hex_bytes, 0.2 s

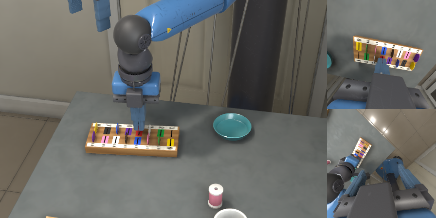R -169 545 987, 0 100 0, -65 0 76, 94. L -70 751 878, 0 100 0, -100 0 8, 0. Camera 800, -1 63 78, 100 2 0

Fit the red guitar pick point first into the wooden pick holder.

80080080080080080000080581F813800800800FFF
